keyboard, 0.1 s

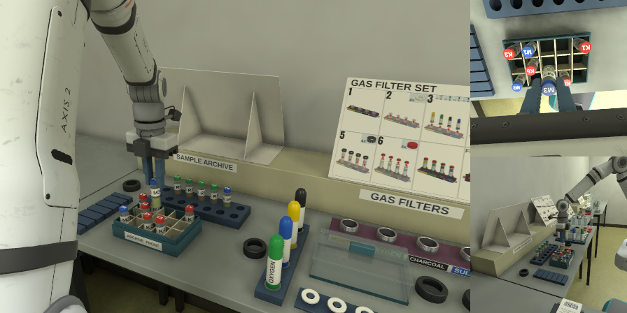R -184 334 666, 0 100 1, 92 0 -40, 21. Camera 486, 1 37 93, 100 -3 0

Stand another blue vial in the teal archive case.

> f19 w1 x21
